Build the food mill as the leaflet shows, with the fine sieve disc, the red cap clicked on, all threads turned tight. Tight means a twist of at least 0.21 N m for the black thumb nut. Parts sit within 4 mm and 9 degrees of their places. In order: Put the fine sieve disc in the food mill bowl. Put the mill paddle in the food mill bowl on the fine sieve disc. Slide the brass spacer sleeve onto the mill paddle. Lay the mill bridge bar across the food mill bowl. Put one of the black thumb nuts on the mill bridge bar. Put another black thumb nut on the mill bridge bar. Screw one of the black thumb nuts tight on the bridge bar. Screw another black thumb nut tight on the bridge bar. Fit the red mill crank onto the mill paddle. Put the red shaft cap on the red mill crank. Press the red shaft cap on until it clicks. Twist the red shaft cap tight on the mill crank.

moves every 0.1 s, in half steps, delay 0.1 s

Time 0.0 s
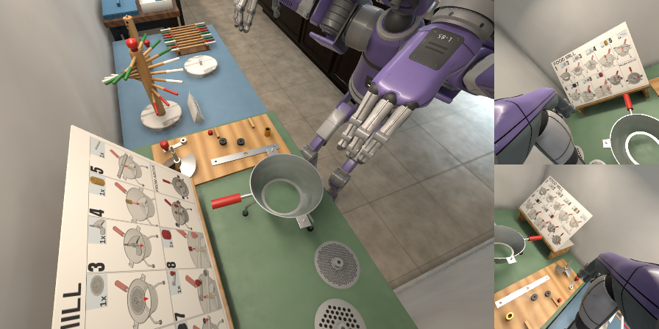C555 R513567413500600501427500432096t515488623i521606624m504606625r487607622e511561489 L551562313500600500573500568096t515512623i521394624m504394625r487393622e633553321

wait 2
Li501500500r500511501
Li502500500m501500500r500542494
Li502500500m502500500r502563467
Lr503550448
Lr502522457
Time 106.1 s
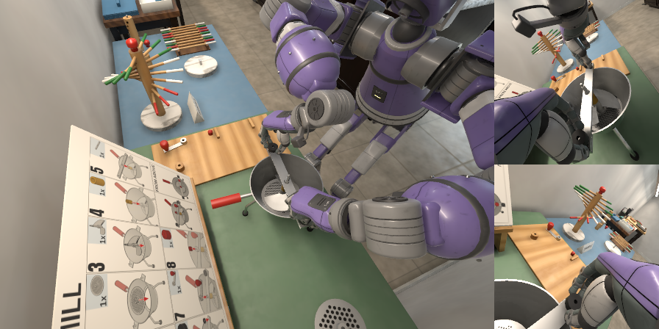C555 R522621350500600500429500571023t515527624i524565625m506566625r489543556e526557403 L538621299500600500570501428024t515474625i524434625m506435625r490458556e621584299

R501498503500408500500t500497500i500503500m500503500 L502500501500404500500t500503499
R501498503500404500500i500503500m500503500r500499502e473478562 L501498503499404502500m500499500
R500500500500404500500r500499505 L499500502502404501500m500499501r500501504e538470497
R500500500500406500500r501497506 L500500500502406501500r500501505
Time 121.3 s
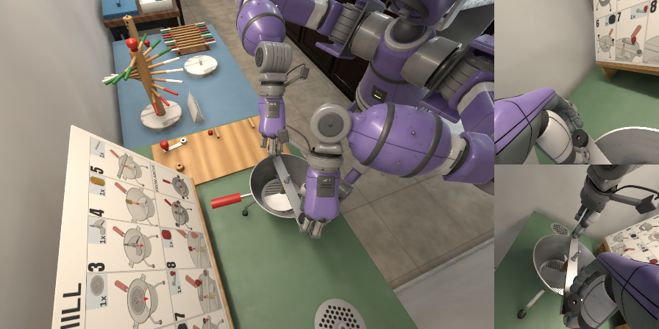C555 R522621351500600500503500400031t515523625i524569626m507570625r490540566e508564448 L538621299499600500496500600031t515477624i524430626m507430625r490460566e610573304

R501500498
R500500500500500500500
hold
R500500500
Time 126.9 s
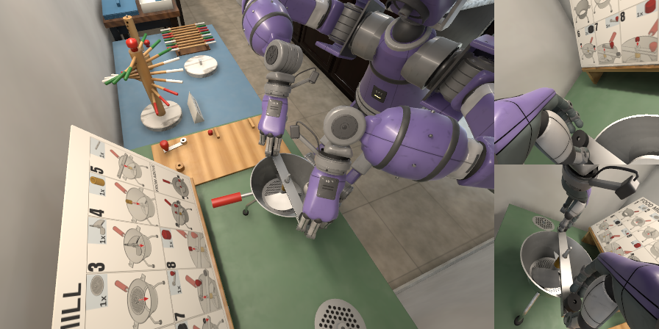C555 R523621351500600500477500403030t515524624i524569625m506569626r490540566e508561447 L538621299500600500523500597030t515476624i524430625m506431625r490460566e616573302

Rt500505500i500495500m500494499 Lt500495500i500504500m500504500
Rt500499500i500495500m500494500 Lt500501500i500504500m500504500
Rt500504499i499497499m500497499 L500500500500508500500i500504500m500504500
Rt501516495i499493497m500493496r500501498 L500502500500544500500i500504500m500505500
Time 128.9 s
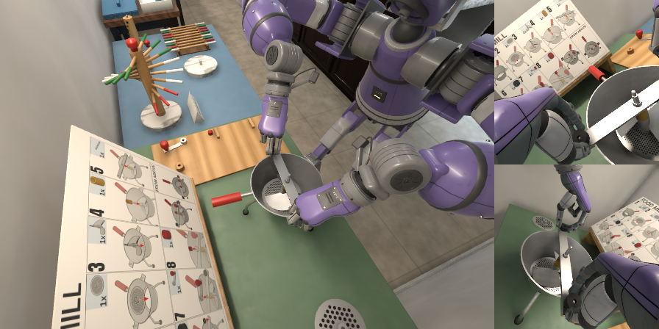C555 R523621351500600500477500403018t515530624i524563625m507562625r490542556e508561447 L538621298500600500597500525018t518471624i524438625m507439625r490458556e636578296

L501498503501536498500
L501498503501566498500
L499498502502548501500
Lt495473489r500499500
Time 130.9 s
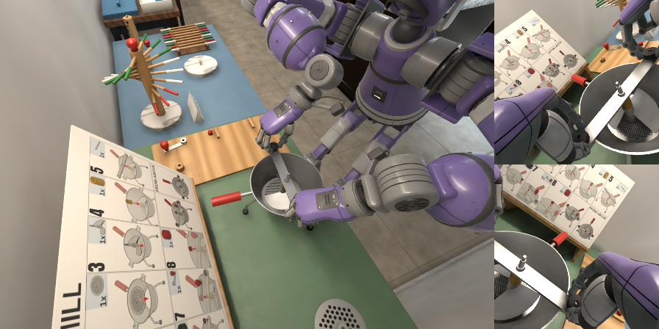C555 R523621351500600500404500472017t514530624i524560624m505564626r490543556e514557426 L538621299500600501600500494018t518471624i525438625m506439625r490457556e635580296

Lt489473489i497513495
R497498503500502500500t510529489i497491497
hold
R497498503500490500500t506517495i499495498m500491496 Lt494485495i499508498m500507497
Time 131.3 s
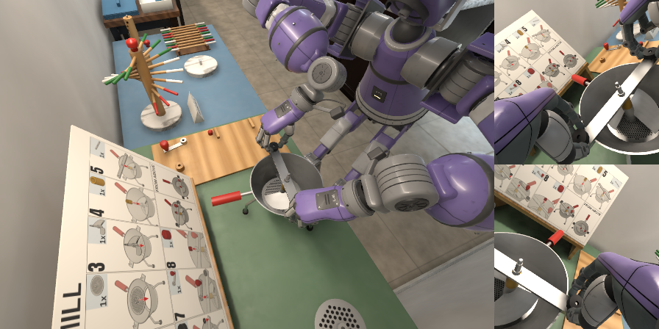C555 R523621351500600500403500475017t514530624i523560624m505564626r490543556e515557423 L537621299500600501600500494018t517471624i524437625m506438625r490457556e635580296

R497500503500464500500t501502500i501499500m500499500e488496538 Lt500499500i500501500m500501500
R497500503500456500500t500499500i501500500m500501500 Lt500501500i501500500m500499500
R499498502500474500500t499499499i500501499m500502500 Lt499502500i500499500
R499500502t498499499i500502499m500503500 Lt499502500i500499500m500498500
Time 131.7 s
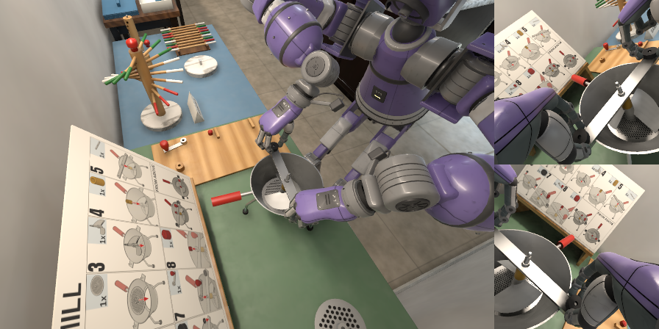C555 R523621351500600500411500454021t515527624i524561625m505565626r490543556e513556428 L538621299500600500600500494022t519473624i525435626m506437625r490457556e635580296

Rt498499499i500502499m500503500 Lt499502500i500498500m500498500
Rt499495500i500508501m500506500r500499503 Lt498506500i500493500m500493500r500501503
Rt500494501r500497506 Lt498504500i499494499r500503506
Rt501497501m501503500r500497507 Lt498502500r500503507
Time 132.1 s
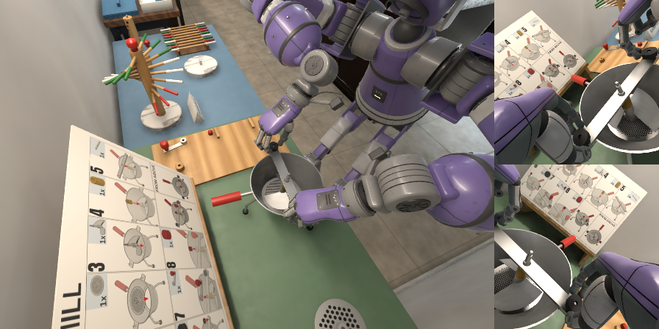C555 R523621351500600500411500453030t514524624i524567624m505570625r490543558e513557430 L538621299500600501600500493031t517477624i525430626m506432625r490458557e635580296

R498496499t501501501i500501501m501499500r500499505 L500500500t498500500i499499500r500501506
R492474503r500500504 L500492500r500500504
R478454510t501502500 L500486500r500500503
R447464522500498500500 L501480498
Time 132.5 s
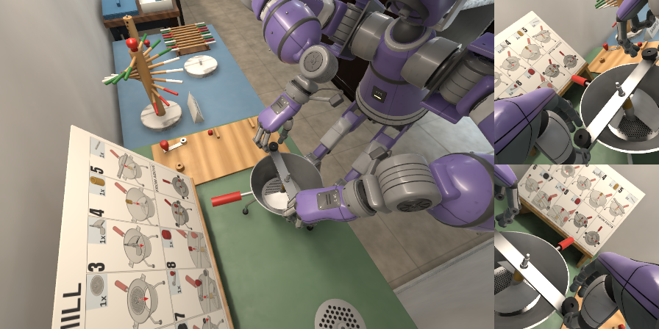C555 R521617352500600500412500453032t514523625i524570626m506570625r490541565e513556430 L538620299500600501600500493035t515478624i523428626m506429625r490460565e635580296

R420490533500496500500r500500501 L502478495
R407514538 L501480487500504500500
R406530540500498500500 L503480484500508500500
R410540537 L505482478500512500500
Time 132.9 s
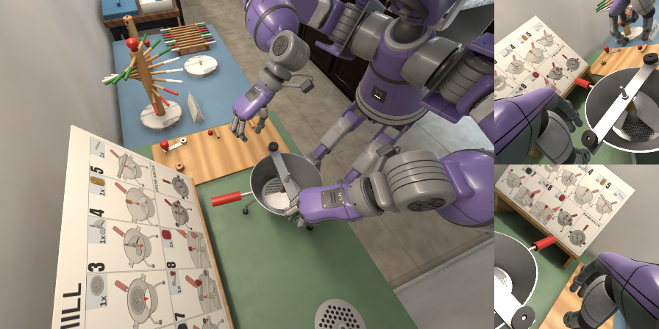C555 R504617359501600500412501452031t515524625i524570626m506570625r490540566e510558443 L538615297500600501600500491035t515478624i523428626m506429625r490460566e635579296

R410544537499498502500e491528551 L506484472500512500500
R409542539499496502500 L507488470500512500500
R411540538 L507490470498512499500
R409544539500498500500 L507490470498512499500
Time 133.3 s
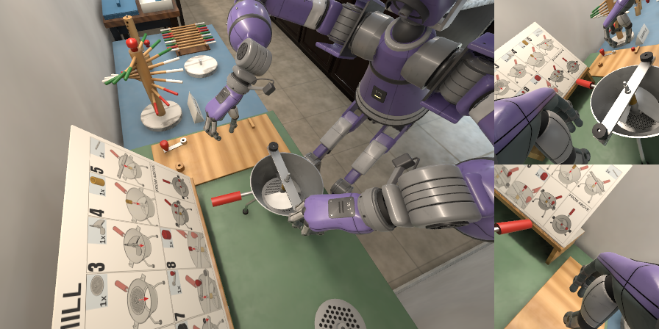C555 R484626367500600500414500450031t515524625i524570626m506570625r490540566e507565454 L540612291500600500598500482035t515478624i523428626m506429625r490460566e634578296

R410544537 L505490474500512500500
R411542538499498502500 L506492476500510500500
R409542539 L505492478500508500500
R414540537500498500500 L504494482500506500500
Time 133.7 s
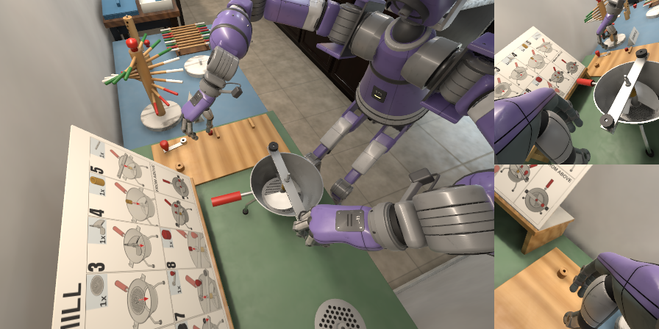C555 R464635376500600500414500448031t515524625i524570626m506570625r490540566e506573460 L541610285500600500597500474035t515478624i523428626m506429625r490460566e632579297

R420538533500498500500 L503496484500506500500
R433530528 L504496486500506500500
R452522520e497506492 L502496490500504500500
R476510509e500500496 L501498494e497492501
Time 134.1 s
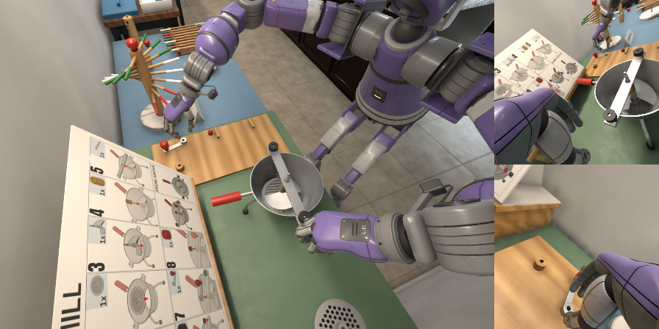C555 R448643383501600500415501447031t515524625i524570626m506570625r490540566e506578460 L541609282500600500595500470035t515478624i523428626m506429625r490460566e630578297

hold
hold
hold
hold
hold
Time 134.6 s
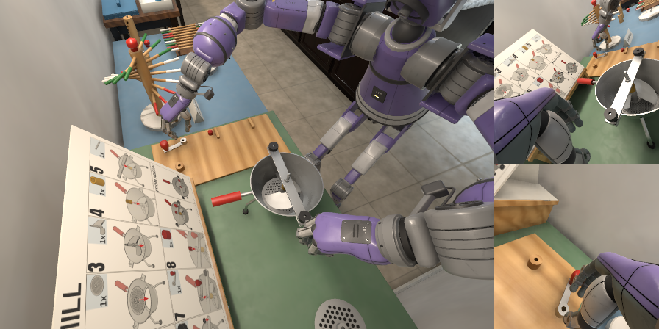C555 R447644384500600500415500447031t515524625i524570626m506570625r490540566e506578459 L541609281500600500595500470035t515478624i523428626m506429625r490460566e630577297

R501500498
hold
R501500498
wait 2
R500522500500498500500
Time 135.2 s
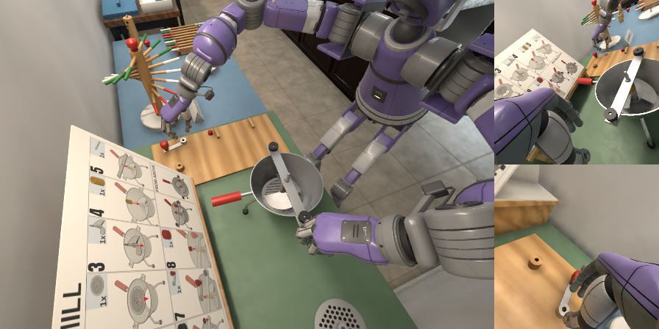C555 R447644383500600500415500448031t515524625i524570626m506570625r490540566e506578459 L541609281500600500595500470035t515478624i523428626m506429625r490460566e630577297

R500544500
R498548499 L500500500
R498536499
R500520500
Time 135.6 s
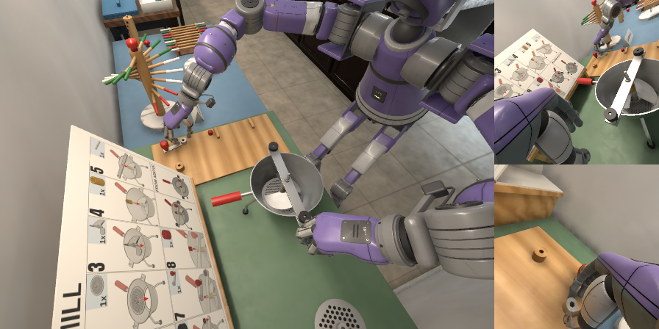C555 R446652383500600500415500447031t515524625i524570626m506570625r490540566e505581458 L541609281500600500595500470035t515478624i523428626m506429625r490460566e630577297

hold
hold
Rt500503500i499496500m500497500
Rt500505500i500494500m500495500
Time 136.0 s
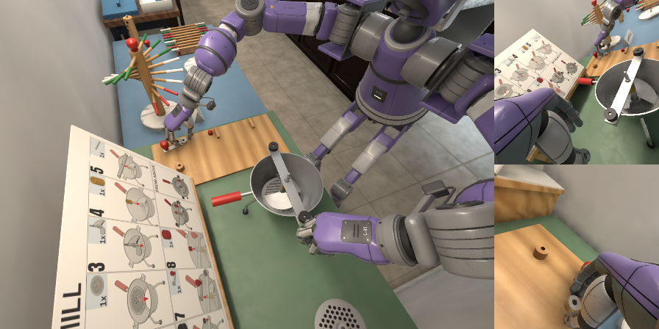C555 R447653383500600500415500447031t515524625i524569626m506570625r490540566e505583457 L541609281500600500595500470035t515478624i523428626m506429625r490460566e630577297

Rt500505500i500494500m500495500
Rt500505500i500494500m500495500
Rt500505500i500494500m500495500
Rt500499500i500493500m500494500
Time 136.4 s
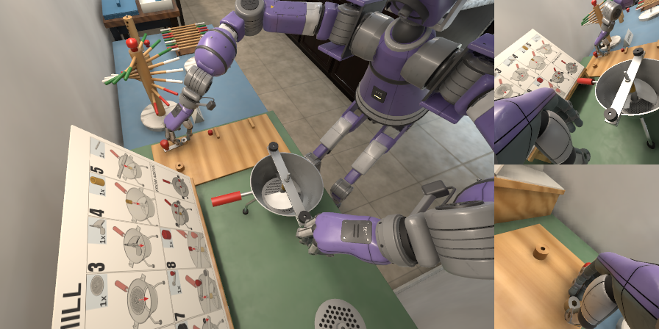C555 R447653383500600500415500447019t515529625i524562626m506563626r490540566e505583457 L542609281500600500595500470035t515478624i523428626m506429625r490460566e630577297

Ri500493500m500494500
Rt500506499i499497499m500499499
Rt501515496i499497498m500498498r500500498
Rt502522494i498495497m500496497r500500497
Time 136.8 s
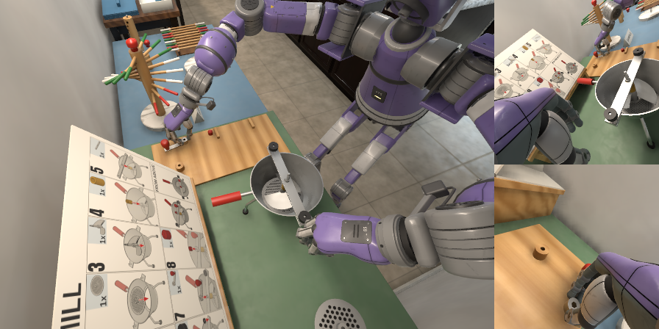C555 R447653383500600500415500447015t515528625i524558626m506560625r490540566e505583457 L541609281500600500595500470035t515478624i523428626m506429625r490460566e630577297

R501498498t502520494i498492497m499493497r500500497
R510478493500502500500i498491497m499491496r500500497
R522454484500504500500r500500497
R547448468500508500500r500500497
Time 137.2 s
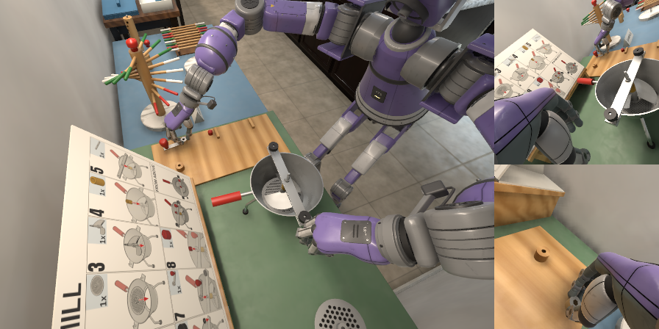C555 R448650382500600500415500448012t516533624i524558625m506561625r490541562e505582458 L541609281500600500595500470035t515478624i523428626m506429625r490460566e630577297

R568454454500512500500
R575460448500512500500t501516495r500501497e502468475
R579458445500512500500
R581458446500512500500
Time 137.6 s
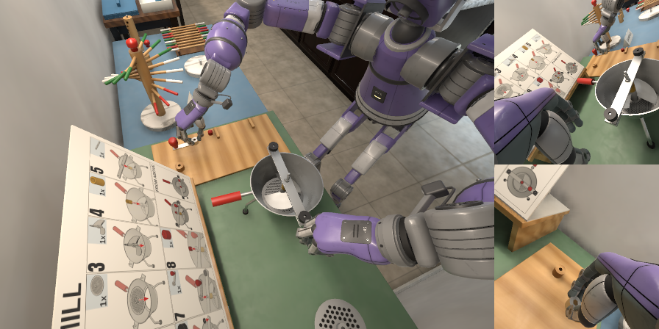C555 R462641372500600500411500455012t516533624i524558626m506561625r490541558e505576455 L541609281500600500595500470035t515478624i523428626m506429625r490460566e630578297

R581458444500512500500r500501498
R581460446500514500500
R578460447500514500500
R581460446501512498500e515464437
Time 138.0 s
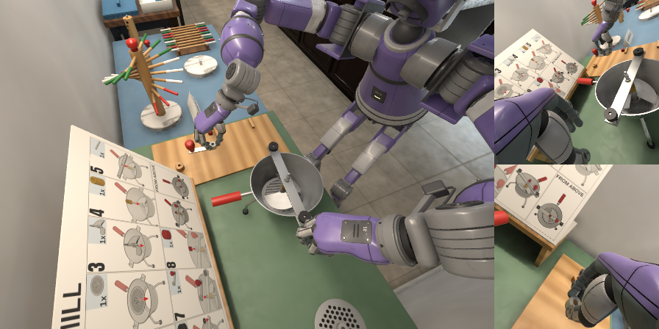C555 R480632360500600500407499464012t516533624i524558625m506561625r490542556e506570446 L541609281500600500595500470035t515478624i523428626m506429625r490460566e630578297

R581460444501512498500
R578460447500512500500
R581460446500512500500
R581460446500512500500
